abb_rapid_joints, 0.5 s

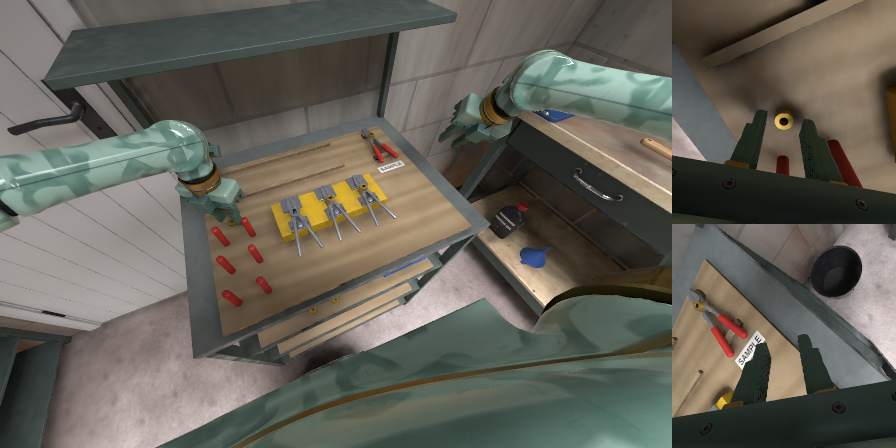R joints 112 86 -109 105 97 -64 77, 516 -477 124, 50 4 -86, -51 -79 -33, 29. L joints 98 22 -104 83 116 -90 56, 544 104 37, 1 1 -100, -53 -85 -1, 34. Torso joints 279. Base. Camera 156 -26 482, 52 -20 -83, -36 -93 0
T_ROB_R: MoveAbsJ [112.1,86.0,-109.0,105.4,96.9,-63.6,77.1], vmax, fine, tool0;
T_ROB_R: g_MoveTo 28.9;
T_ROB_L: MoveAbsJ [97.6,21.9,-103.8,82.6,115.7,-89.8,55.7], vmax, fine, tool0;
T_ROB_L: g_MoveTo 34.1;
Set_torso [279.3];
Set_base [0.0,0.0,0.0];

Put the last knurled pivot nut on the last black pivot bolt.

T_ROB_L: MoveAbsJ [96.4,21.7,-103.9,81.9,114.4,-88.9,55.2], vmax, fine, tool0;
